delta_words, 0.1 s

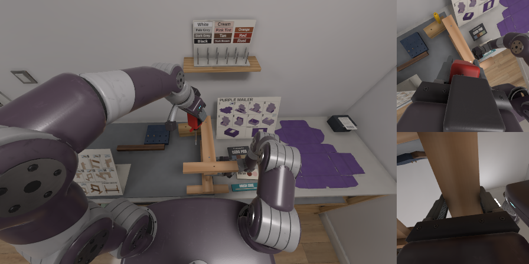R 46 768 343, -100 0 -4, 4 -6 -100, 70. L -5 397 380, 29 89 36, 80 -2 -60, 46. Base. Head -1 53. Camera 925, 0 80 60, 100 0 0

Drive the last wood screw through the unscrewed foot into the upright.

R right 0 tipaway 0 close 10 L right 37 near 36 tipnear 1 cw 5 close 10 B500500500
